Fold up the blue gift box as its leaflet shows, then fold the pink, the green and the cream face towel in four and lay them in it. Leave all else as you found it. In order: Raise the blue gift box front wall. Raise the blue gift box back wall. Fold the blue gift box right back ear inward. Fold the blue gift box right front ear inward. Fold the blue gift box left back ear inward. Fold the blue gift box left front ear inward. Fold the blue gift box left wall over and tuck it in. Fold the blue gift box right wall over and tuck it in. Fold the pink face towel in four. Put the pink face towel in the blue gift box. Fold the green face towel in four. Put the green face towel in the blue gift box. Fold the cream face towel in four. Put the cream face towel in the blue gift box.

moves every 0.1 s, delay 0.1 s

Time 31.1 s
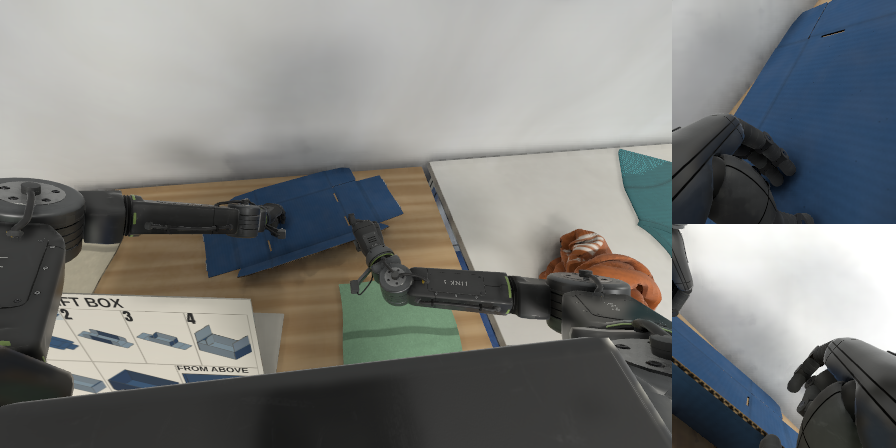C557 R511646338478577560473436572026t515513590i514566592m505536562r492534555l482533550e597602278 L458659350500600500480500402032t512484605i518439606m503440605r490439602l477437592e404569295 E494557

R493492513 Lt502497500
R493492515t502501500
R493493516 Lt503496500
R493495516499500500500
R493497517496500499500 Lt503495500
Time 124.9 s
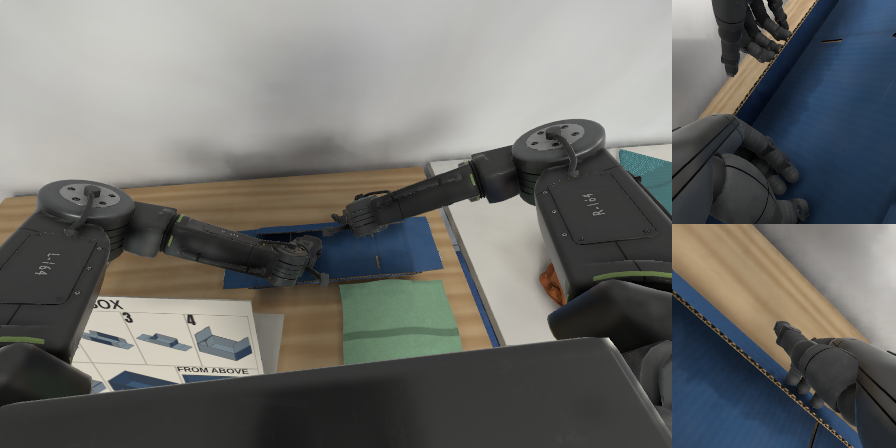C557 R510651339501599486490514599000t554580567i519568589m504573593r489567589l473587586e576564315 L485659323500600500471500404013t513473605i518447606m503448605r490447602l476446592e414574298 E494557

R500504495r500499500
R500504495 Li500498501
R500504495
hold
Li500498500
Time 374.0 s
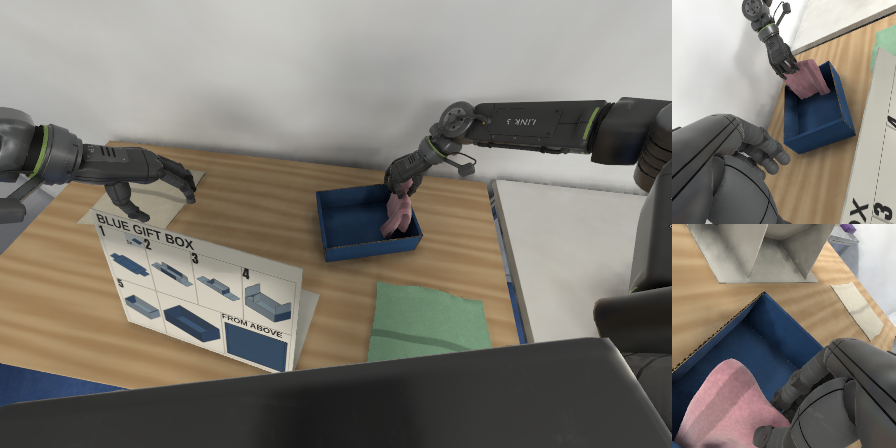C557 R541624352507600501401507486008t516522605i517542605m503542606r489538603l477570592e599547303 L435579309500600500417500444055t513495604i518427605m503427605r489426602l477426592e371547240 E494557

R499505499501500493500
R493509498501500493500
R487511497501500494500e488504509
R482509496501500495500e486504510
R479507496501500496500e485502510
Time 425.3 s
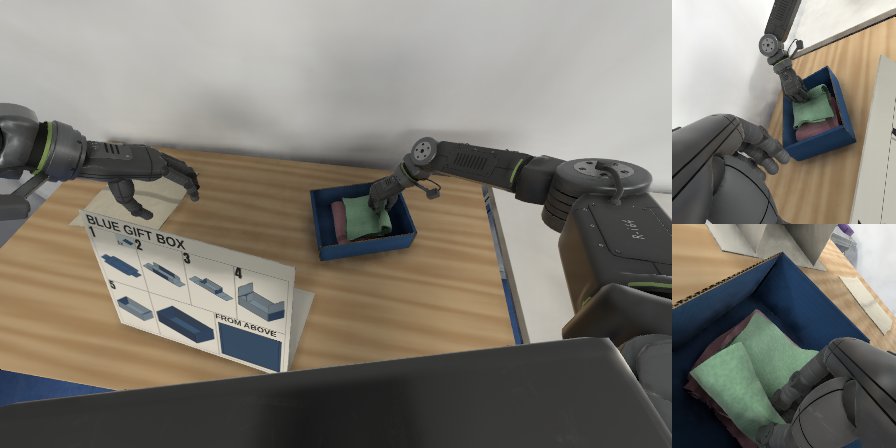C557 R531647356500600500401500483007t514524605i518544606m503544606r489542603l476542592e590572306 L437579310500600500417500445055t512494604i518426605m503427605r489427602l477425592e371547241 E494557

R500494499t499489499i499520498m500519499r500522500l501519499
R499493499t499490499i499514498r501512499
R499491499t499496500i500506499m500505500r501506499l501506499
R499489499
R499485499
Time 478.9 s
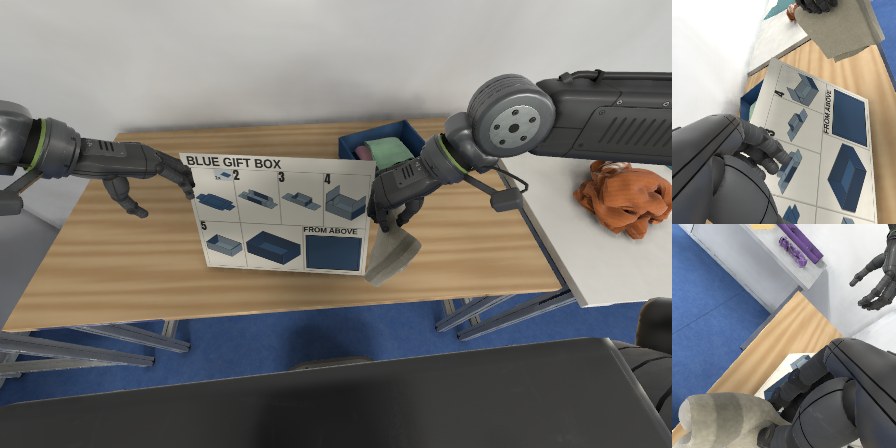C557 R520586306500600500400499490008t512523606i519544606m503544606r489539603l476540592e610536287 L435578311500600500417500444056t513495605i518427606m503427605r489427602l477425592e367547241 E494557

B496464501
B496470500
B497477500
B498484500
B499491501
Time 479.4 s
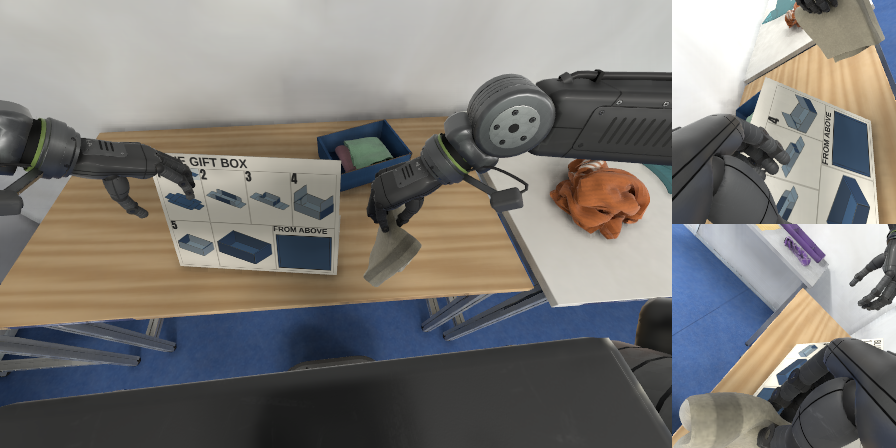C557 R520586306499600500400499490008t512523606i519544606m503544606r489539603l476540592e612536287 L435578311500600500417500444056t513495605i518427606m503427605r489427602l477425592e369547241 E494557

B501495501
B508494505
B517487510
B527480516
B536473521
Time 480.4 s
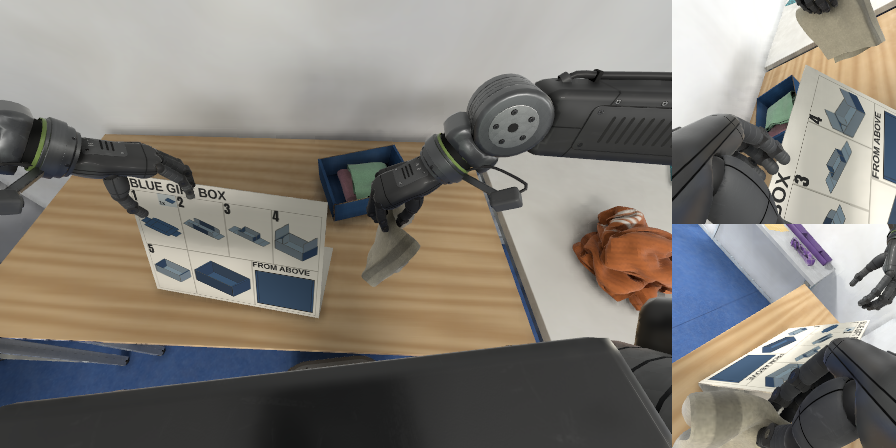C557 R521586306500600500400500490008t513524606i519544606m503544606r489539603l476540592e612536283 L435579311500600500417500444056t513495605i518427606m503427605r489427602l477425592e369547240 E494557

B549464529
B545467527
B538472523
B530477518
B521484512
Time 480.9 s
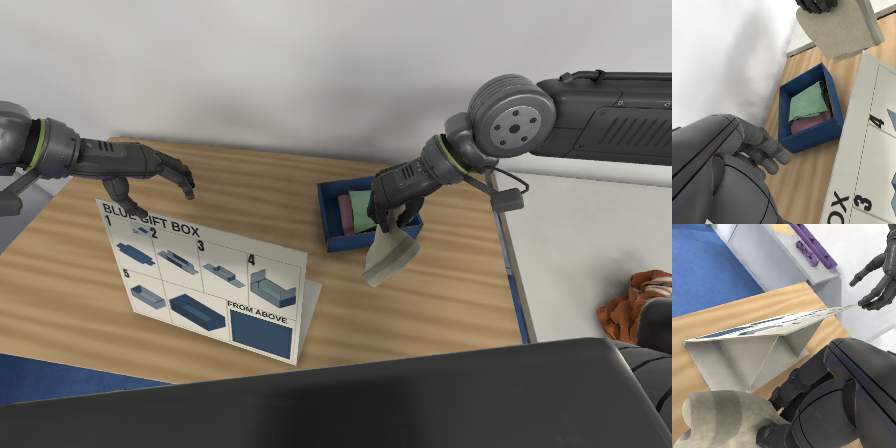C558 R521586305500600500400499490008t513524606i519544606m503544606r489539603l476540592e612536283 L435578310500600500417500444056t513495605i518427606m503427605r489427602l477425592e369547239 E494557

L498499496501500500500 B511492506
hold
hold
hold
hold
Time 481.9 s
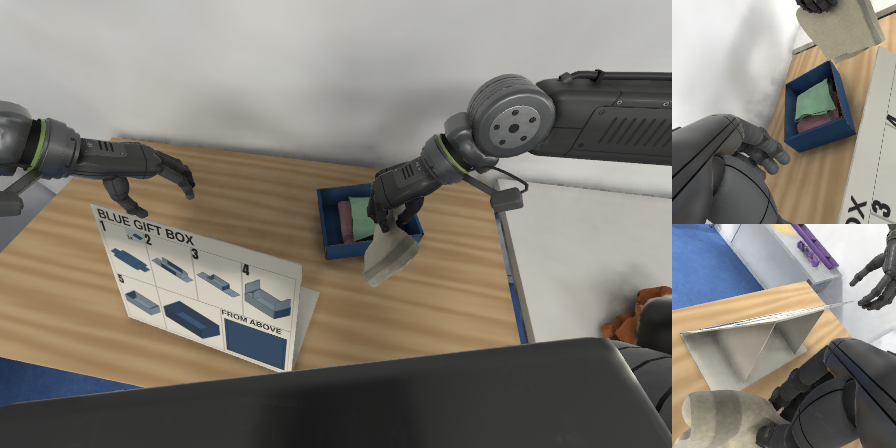C557 R521586305500600500400500490008t514524606i519544606m503544606r489539603l476540592e614536286 L435579311500600500417500444056t513495605i518427606m503427605r489427602l477425592e371547240 E494557

hold
hold
hold
hold
hold
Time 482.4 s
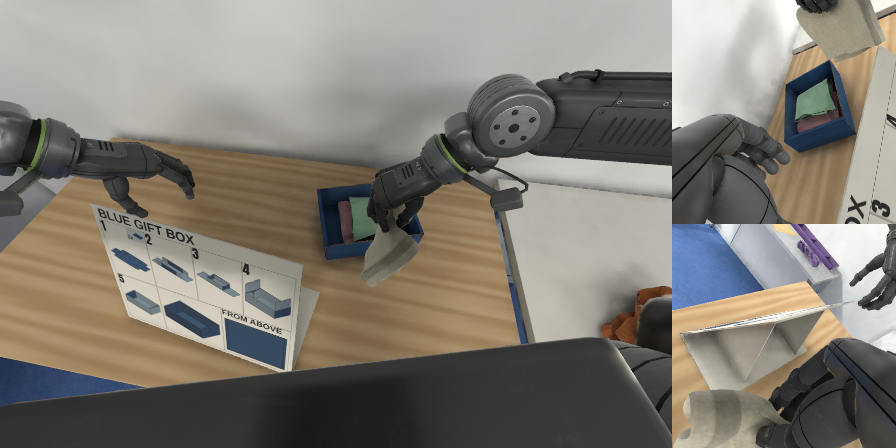C557 R521586305500600500400500490008t514524606i519544606m503544606r489539603l476540592e614536287 L435579311500600500417500444056t513495605i518427606m503427605r489427602l477425592e371547241 E494557

hold
hold
hold
hold
hold
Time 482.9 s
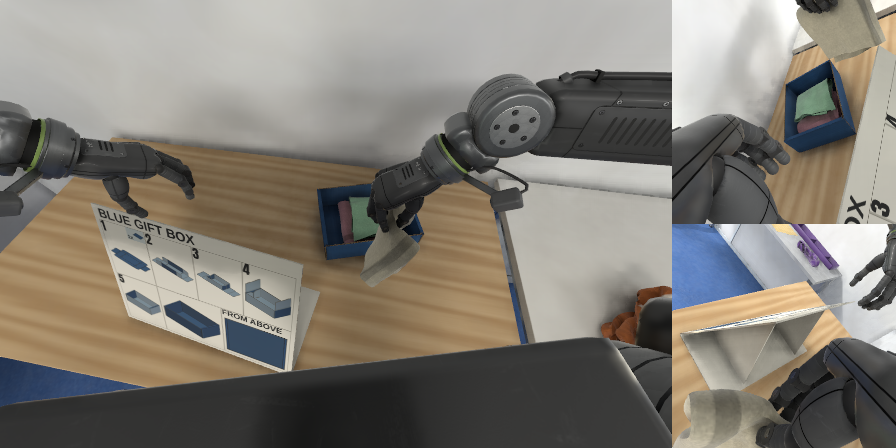C557 R521586305500600500400500490008t514524606i519544606m503544606r489539603l476540592e614536287 L435579311500600500417500444056t513495605i518427606m503427605r489427602l477425592e371547241 E494557

hold
hold
hold
hold
hold
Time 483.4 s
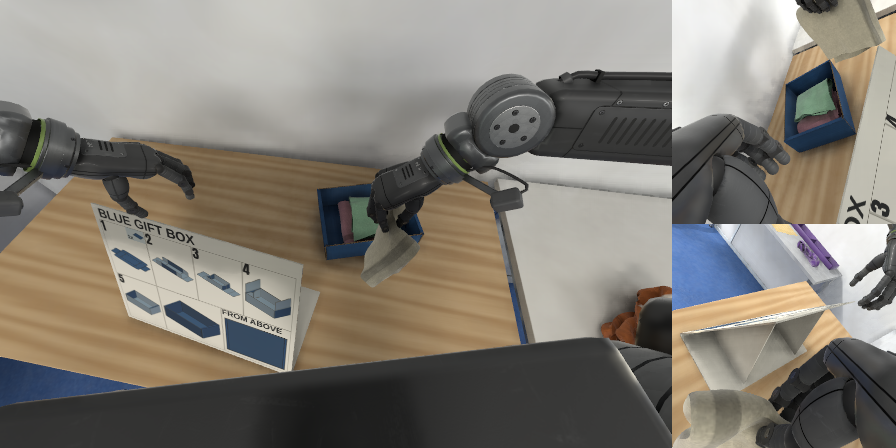C557 R521586305500600500400500490008t514524606i519544606m503544606r489539603l476540592e614536287 L435578311500600500417500444056t513495605i518427606m503427605r489427602l477425592e371547241 E494557

hold
hold
hold
hold
hold
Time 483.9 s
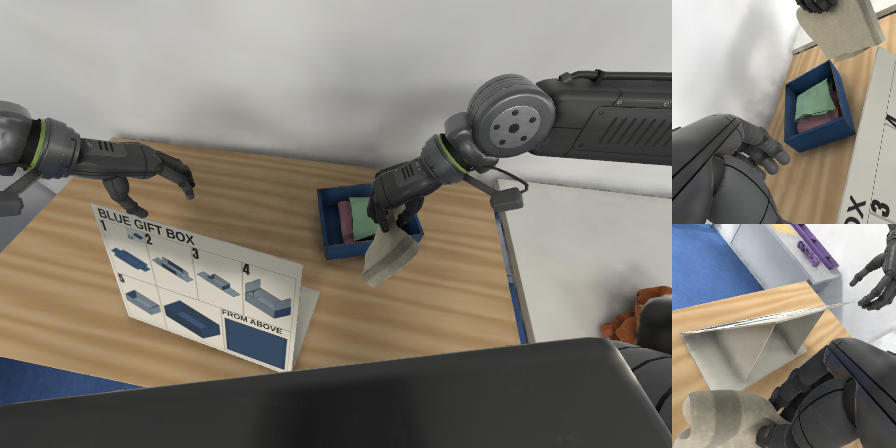C557 R521586305500600500400500490008t514524606i519544606m503544606r489539603l476540592e614536287 L435579311500600500417500444056t513495605i518427606m503427605r489427602l477425592e371547241 E494557

hold
R501500503
R502500506
R504500511
R505501514500499500500
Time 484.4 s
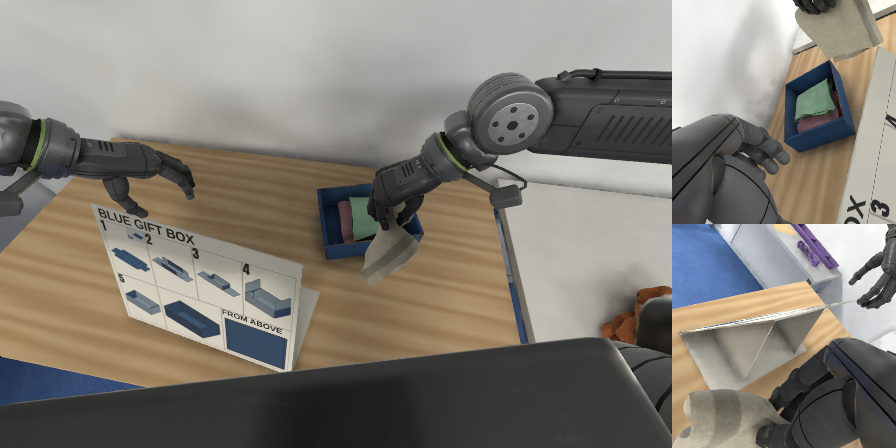C557 R521586307500600500400500490008t514524606i519544606m503544606r489539603l476540592e614536287 L435578311500600500417500444056t513495605i518427606m503427605r489427602l477425592e371547241 E494557

R506501517
R506502519
R506503521501499500500
R506504522
R507505524501499500500
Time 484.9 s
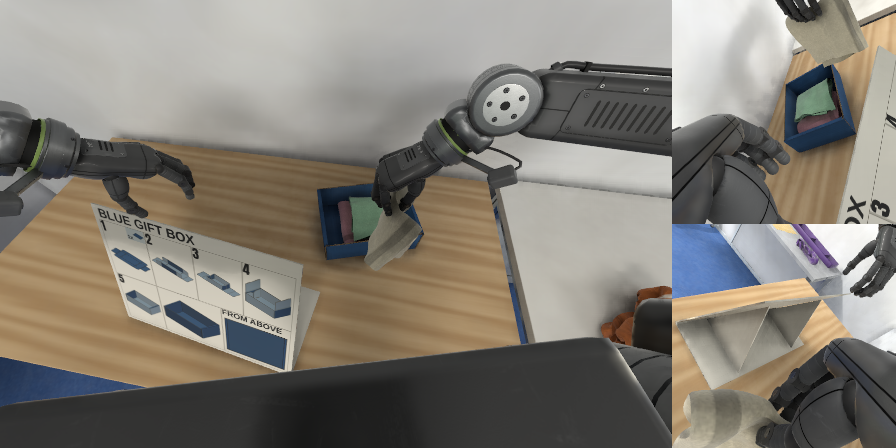C557 R523587315500600500401500489007t514524606i519544606m503544606r489539603l476540592e613538288 L435578311500600500417500444056t513495605i518427606m503427605r489427602l477425592e371547241 E494557

R507506526
R508507527500498499500e492501510
R507509528e493502510
R507509529e490502512
R507510529501499499500e490503512
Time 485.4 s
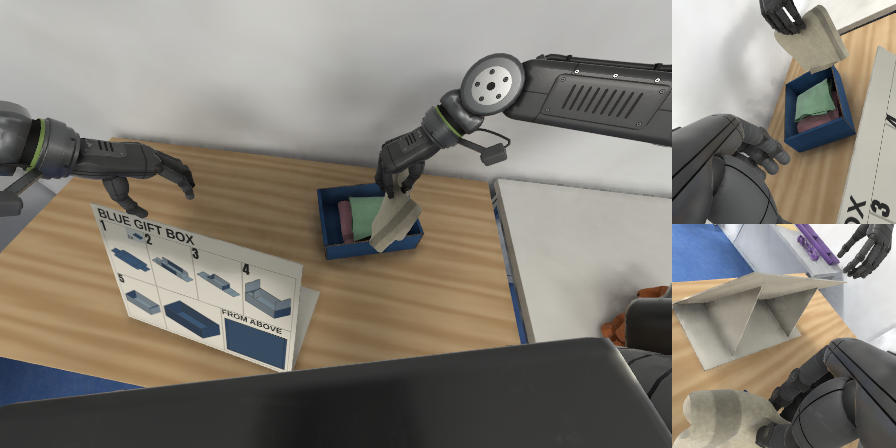C557 R526591327500600499401500487007t514524606i519544606m503544606r489539603l476540592e611539292 L435578311500600500417500444056t513495605i518427606m503427605r489427602l477425592e371547241 E494557

R507511528501499498500
R506512528502499497500
R505514527502500496500
R505515526501500496500
R505516525501500496500
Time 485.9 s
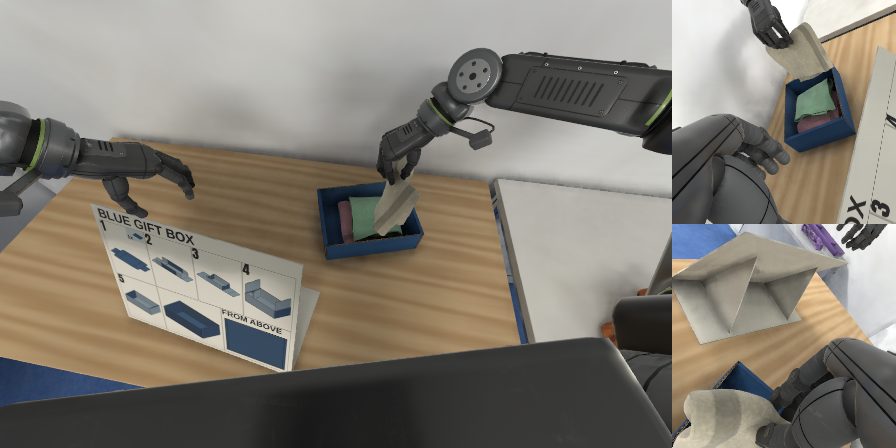C557 R529596339504600500401504486007t514524606i519544606m503543606r489539603l476540592e606541297 L435578311500600500417500444056t513495605i518427606m503427605r489427602l477425592e371547241 E494557

R505518522501500496500
R505519519502500496500
R505520516502500496500e489505510
R506519512502500496500e491504508
R506519509501501496500e492504507
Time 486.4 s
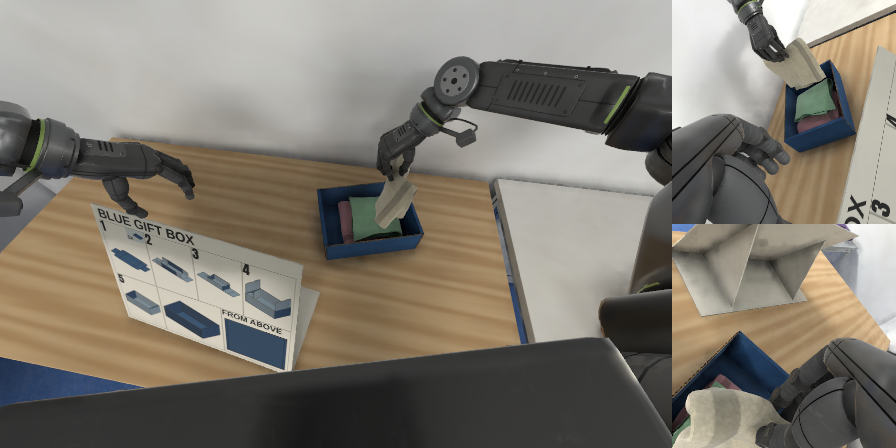C557 R531604349509600501401509486007t514524606i519544606m503543606r489539602l476540592e601544302 L435579311500600500417500444056t513495605i518427606m503427605r489427602l477425592e371547240 E494557

R506518505501501496500e494504505
R506516503501500496500e495504504
R505514502e496503503
R504511501501500498500e496502503
Re498503502
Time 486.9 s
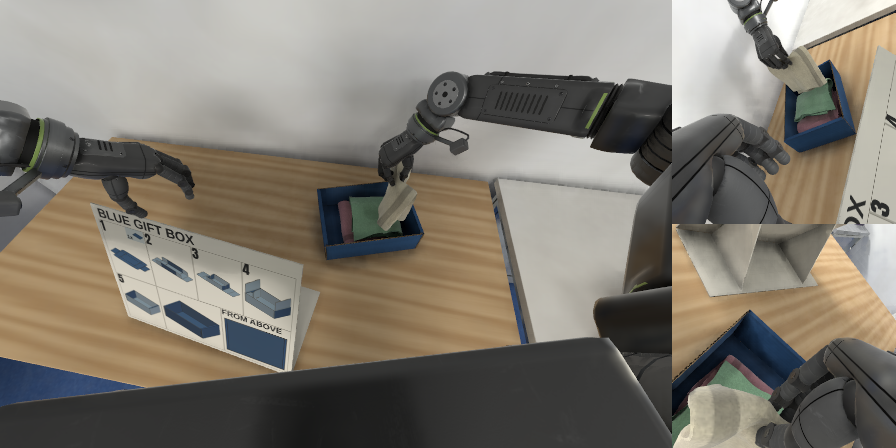C557 R534611351514599502402514486007t514523606i519543606m503543606r489539602l476540592e599545304 L435578310500600500417500444056t513495605i518427606m503427605r489427602l477425592e371547240 E494557

R502503499500500499500
R501500499500500499500
hold
hold
hold
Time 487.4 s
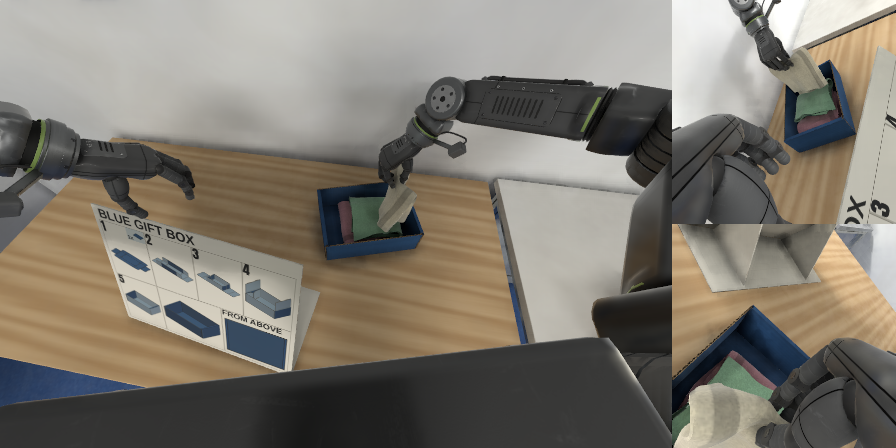C557 R534613351516599502402516486007t514523606i519543606m503543606r489539602l476540592e598546304 L435579311500600500417500444056t513495605i518427606m503427605r489427602l477425592e371547240 E494557

hold
hold
hold
hold
hold
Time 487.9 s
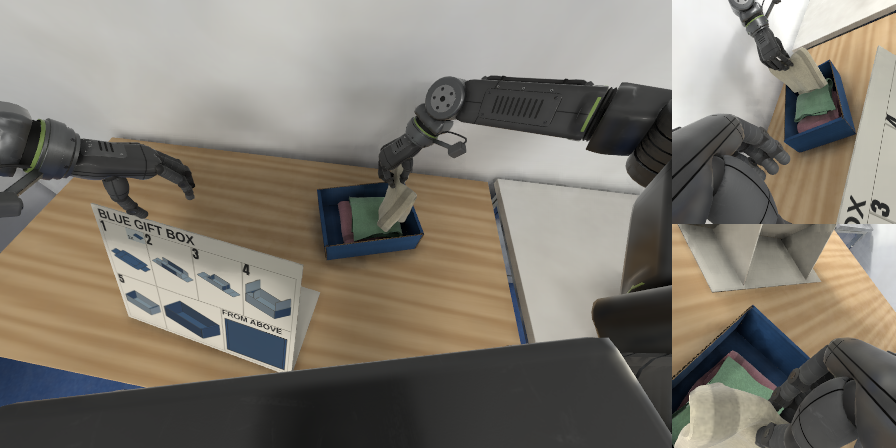C557 R534613351516599502402516486007t514523606i519543606m503543606r489539602l476540592e598546304 L435579311500600500417500444056t513495605i518427606m503427605r489427602l477425592e371547240 E494557

hold
hold
R503502499500500499500
R505506499500500498500
R504510499501500497500
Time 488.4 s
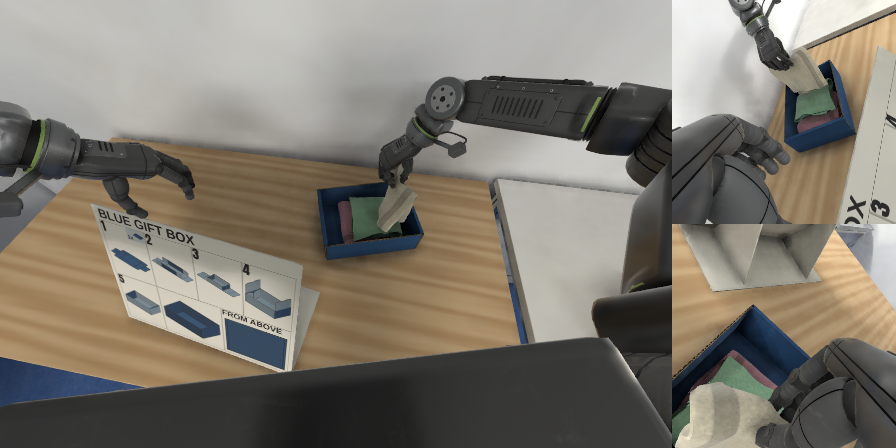C557 R534614352516599502402516486007t514523606i519543606m503543606r489539602l476540592e598546304 L435579311500600500417500444056t513495605i518427606m503427605r489427602l477425592e371547240 E494557

R501512499501500496500
R495511498501500495500
R490510498501500495500
R485508497
R483507497501500498500
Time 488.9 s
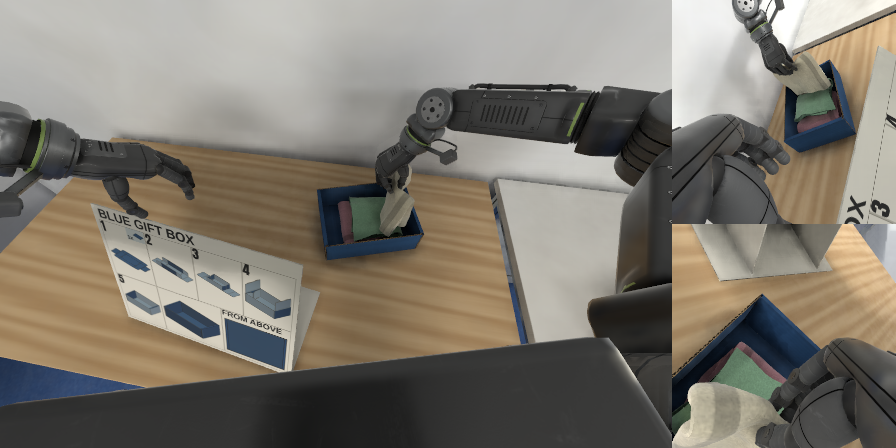C557 R533618351522597503403522487007t514523606i519543606m503543606r489539602l476540592e596547306 L435579311500600500417500444056t513495605i518427606m503427605r489427602l477425592e371547240 E494557

R481505496500500498500e485497509
R481505496500500498500
R480504496500500498500i498492497
R480505496
R480507496
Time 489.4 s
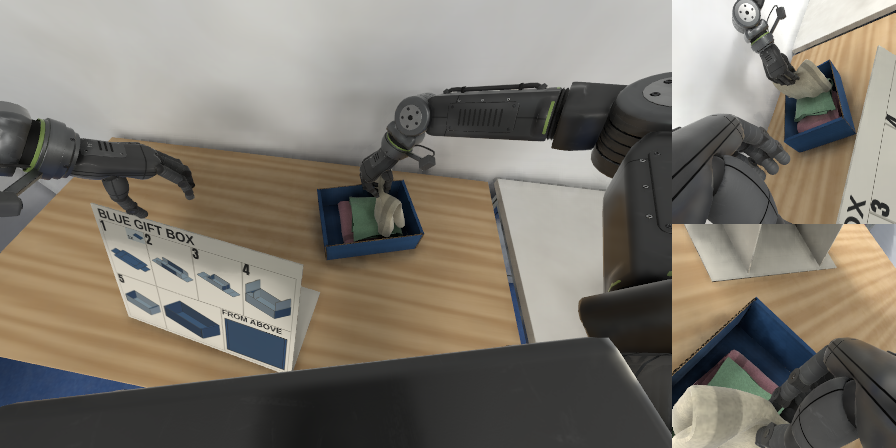C557 R525621350525597503404525487007t514523606i518543606m503543606r489539602l476540592e590546310 L435578310500600500417500444056t513495605i518427606m503427605r489427602l477425592e371547240 E494557

R481509496
R482510496
R483512496501500501500
R483513496
R484514497500500501500
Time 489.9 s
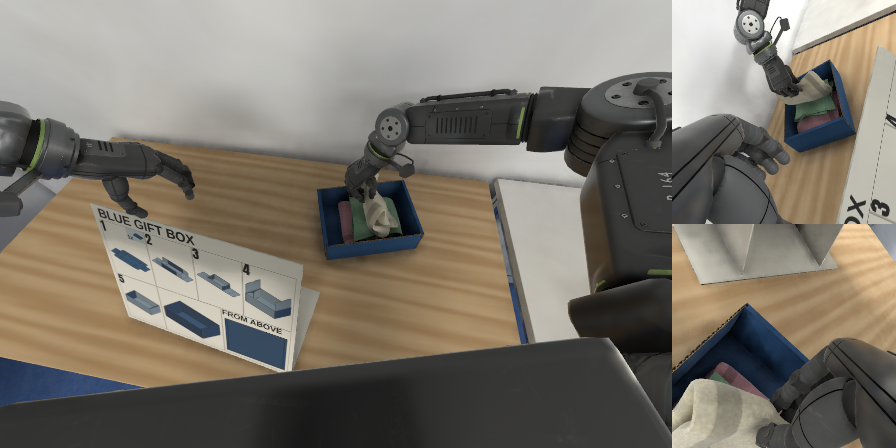C557 R517625349525597504404525487007t513523606i518544606m503543606r489539602l476540592e584548313 L435578310500600500417500444056t513495605i518427606m503427605r489427602l477425592e371547240 E494557

R485515497500500502500
R486515497500500503500e489509504
R487516497500500503500
R489515497500500504500
R491516497500500504500
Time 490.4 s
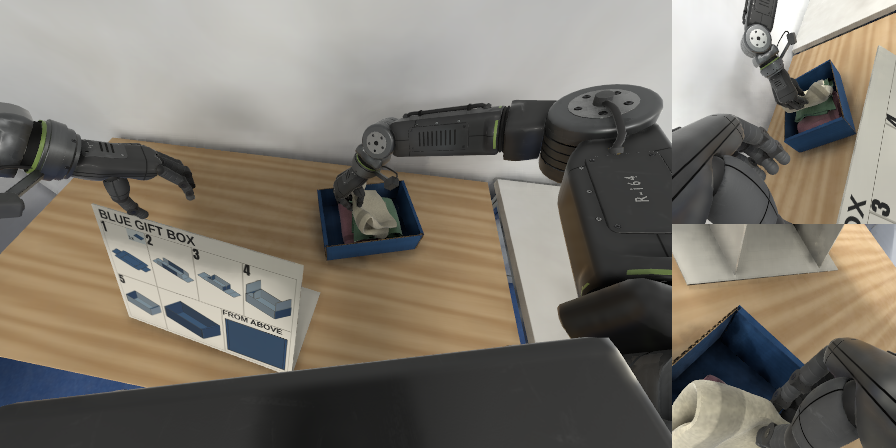C557 R510633348522598503403522486007t513524606i518544606m503543606r489539602l476540592e579553315 L435579310500600500417500444056t513495605i518427606m503427605r489427602l477425592e371547240 E494557

R491516497500500504500
R492516498500500504500
R493515498500500504500
R494514498499500505500
R495513498500500505500
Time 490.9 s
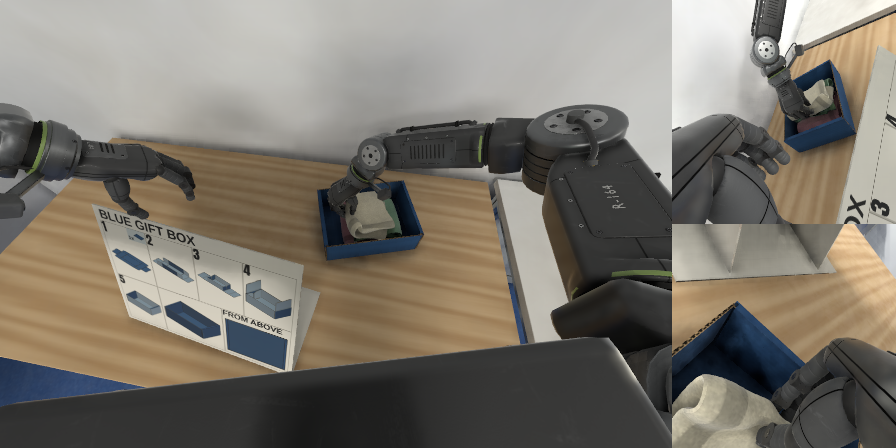C557 R506640347516599502402516486007t513524606i518544606m503543606r489539602l476540592e577559315 L435579310500600500417500444056t513495605i518427606m503427605r489427602l477425592e371547240 E494557

R496513498500500505500
R497512498500500504500
R498508499
hold
hold
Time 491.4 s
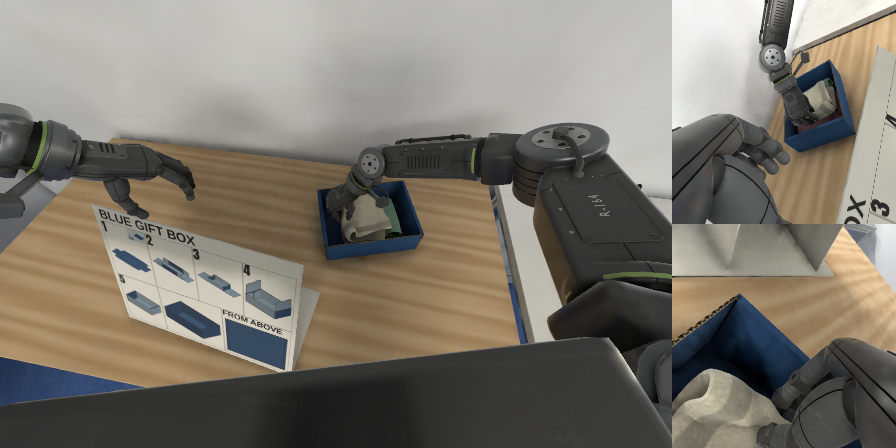C557 R504645347511599502402511486007t513524606i518544606m503543606r489539602l476540592e576565314 L435579310500600500417500444056t513495605i518427606m503427605r489427602l477425592e371547240 E494557

hold
Rm500496498
R501498499t500510497i500498499m500502499r499506501l498506501
R501497499t499498499i500512501m500513500r499515501l498518502
R502495499t499490499i500519500m500516500r500521500l500524500
R503494499500500501500t499487499i500519499m500519499r500520499l501518499
R503493499499500502500i500513498r501513499
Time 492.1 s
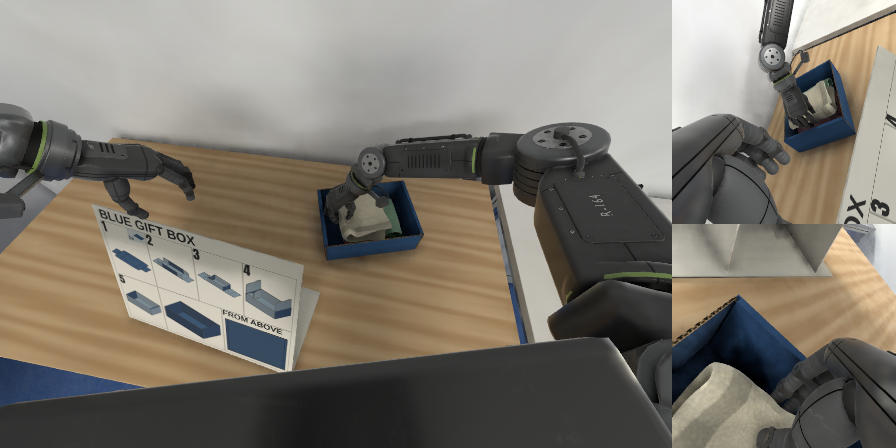C557 R504644347511599502402511486025t513520605i518557607m503557606r489555603l475559593e576565314 L435579310500600500417500444056t513495605i518427606m503427605r489427602l477425592e371547240 E494557

R503491499499500503500t500495500i500505499m500507500r501507499l501506499e505497499
R503489500499500503500t500499500m500502500e507495498
R504485500500500503500r500502500e507493499
R504482499500500503500
R505476498500500504500
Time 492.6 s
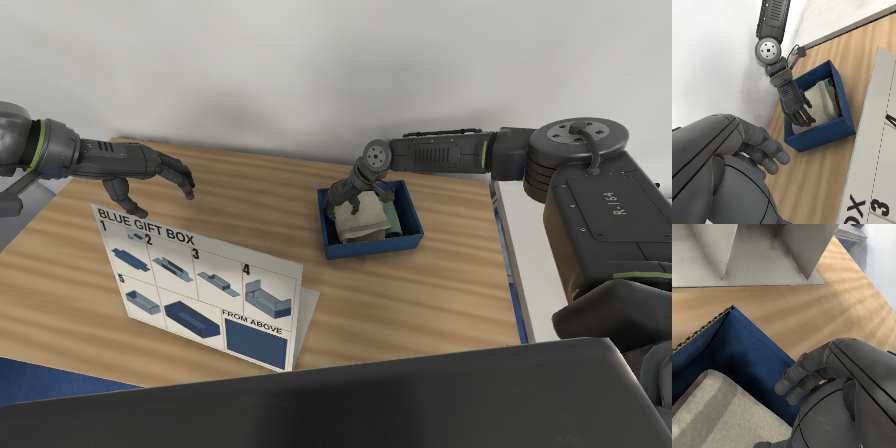C557 R505639347507600501401507486041t512513604i518566605m503566605r490566602l476567592e579562314 L435579310500600500417500444056t513495605i518427606m503427605r489427602l477425592e371547240 E494557

R507471498499500505500
R510467496499500505500
R514464494499500504500
R518464492e523480490
R520465491
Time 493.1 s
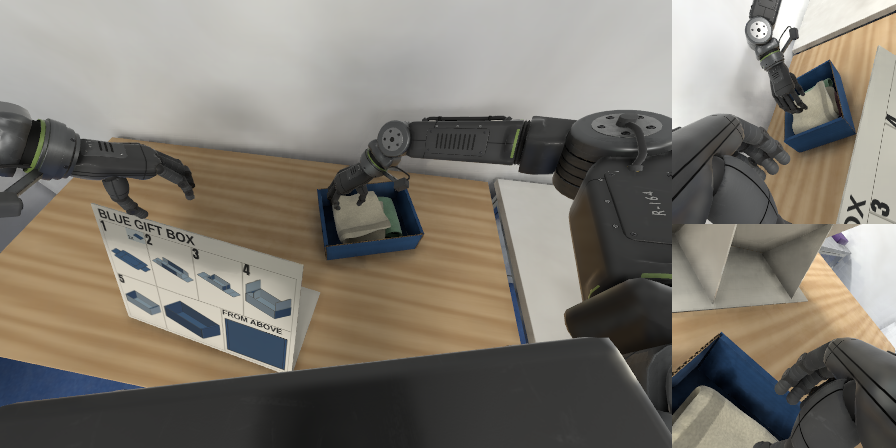C557 R509626346500600501401500486041t512513604i518566605m503566605r489566602l476567592e587558311 L435579310500600500417500444056t513495605i518427606m503427605r489427602l477425592e371547240 E494557

R521468490
R519473490
R514483493
hold
hold
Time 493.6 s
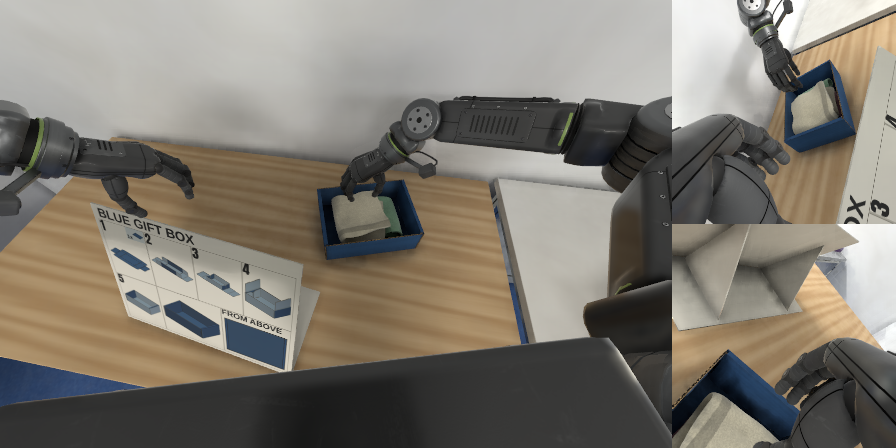C557 R516614343500600501401500486041t512513604i518566605m503566605r489566602l476567592e596550306 L435578311500600500417500444056t513495605i518427606m503427605r489427602l477425592e371547241 E494557

hold
hold
hold
R503494494500501500500t500495500i500506500m500505500r500506500l501506500
R506489489500503500500t500489500i500511500m500511500r500511500l501511499
R509483483500505500500t500484500i500516500m500516500r500515500l500513497
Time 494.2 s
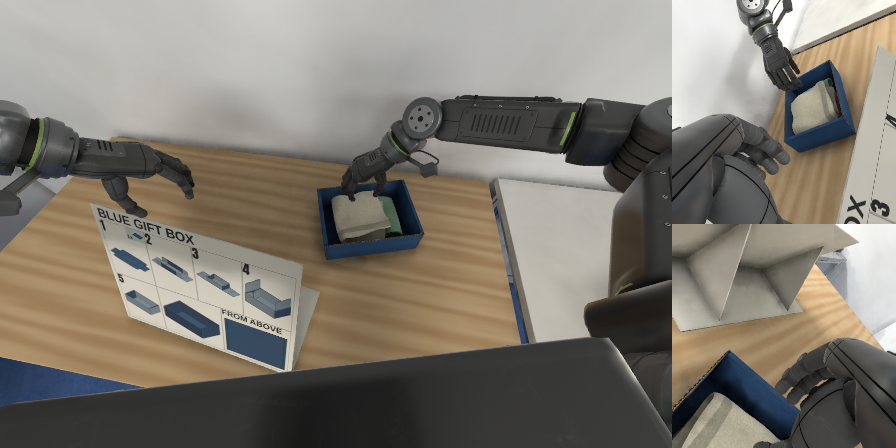C557 R516614343500600500401500486042t512512604i518567605m503567605r489567602l476569592e596550306 L435578311500600500417500444056t513495605i518427606m503427605r489427602l477425592e371547240 E494557

R511479478500506500500t500484500m500515500r500515500l500511496
R513476474500507500500i500509500l500508497
R514475471500508500500i500505500
R516474468500509500500e526485473
R517474466499509500500e527486470
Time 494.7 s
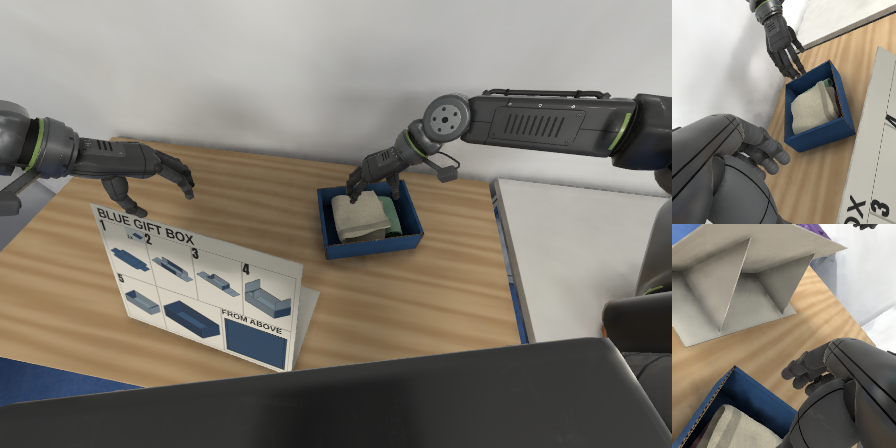C557 R521605334500600501400500496080t512493604i518585605m503585605r489586602l477584588e605545298 L435578311500600500417500444056t513495605i518427606m503427605r489427602l477425592e371547240 E494557

R518475465499510500500e526489468
R518477464499510500500
R518478464499509500500
R518480464499509500500
R517483466499508500500
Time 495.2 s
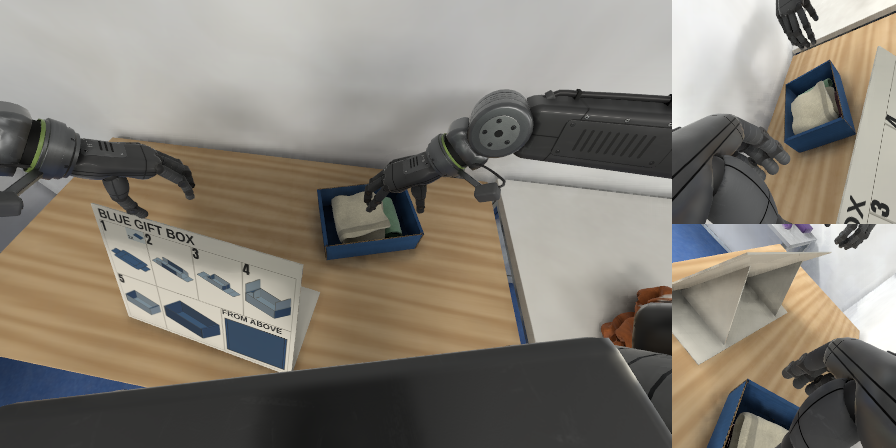C557 R528595319500600501401500510081t512493604i518586605m503585605r489586602l477584588e616541284 L435579311500600500417500444056t513495605i518427606m503427605r489427602l477425592e371547241 E494557

R515485469500508500500
R513488474500506500500
R511491478499505500500
R507495486
hold
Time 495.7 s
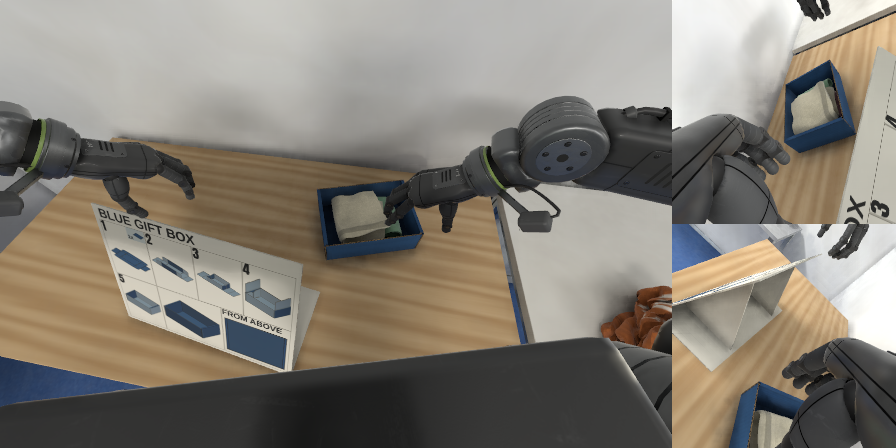C557 R534589307500600501402500521081t512493604i518586605m503585605r489586602l477584588e624544270 L435579311500600500417500444056t513495605i518427606m503427605r489427602l477425592e371547241 E494557

hold
R500499499
hold
hold
hold
